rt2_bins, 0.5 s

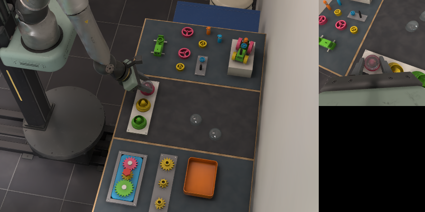R 482 -124 43, 56 27 -78, 43 -90 0, 45. Base. Camera 758 -1122 1514, -12 52 -84, 98 19 -2

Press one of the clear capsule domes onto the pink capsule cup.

0 128 128 133 129 129 128 116 128 128 128
